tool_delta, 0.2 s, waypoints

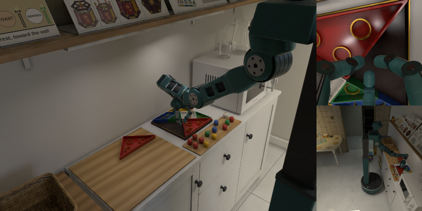R 93 718 1166, 5 100 -1, -99 5 -10, 18, tips 0 -17 152, 15 9 152, -15 8 153. Base. Camera 1568, -2 47 88, 100 4 0

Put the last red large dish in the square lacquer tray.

R523531493501498465501t500500500i500500500m500500500 B500500500
